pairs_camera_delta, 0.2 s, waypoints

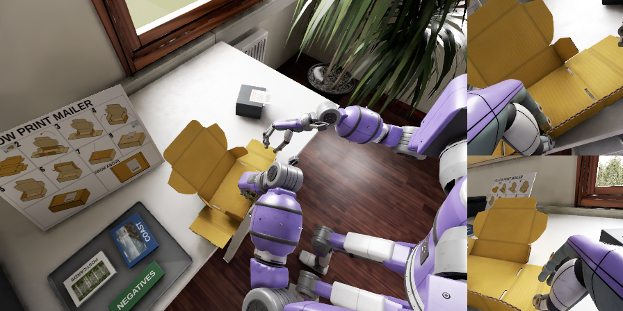R 139 -31 810, -42 81 42, -85 -51 12, 21, tips 15 27 124, 21 62 125, 4 64 125, -12 63 121. L 71 123 743, 15 58 80, 87 31 -39, 0, tips 14 -31 123, 20 -43 123, 5 -45 123, -12 -45 120. Base. Camera 1464, 3 -52 -85

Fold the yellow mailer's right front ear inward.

R: position x=+30 y=+10 z=+5 rotation rx=+2.7 ry=-1.4 rz=+0.9 grip=-8 thumb thumb_x=+0 thumb_y=+4 thumb_z=+0 index index_x=+0 index_y=-5 index_z=+0 middle middle_x=+0 middle_y=-5 middle_z=+0 ring ring_x=+0 ring_y=-5 ring_z=+0 | L: position x=+1 y=+7 z=+7 rotation rx=-0.5 ry=+0.1 rz=-0.1 thumb thumb_x=+5 thumb_y=-31 thumb_z=-13 index index_x=-1 index_y=+12 index_z=-7 middle middle_x=+0 middle_y=+5 middle_z=-3 ring ring_x=+0 ring_y=+1 ring_z=-1 | base forward=+0 left=+0 turn_left=+0.0
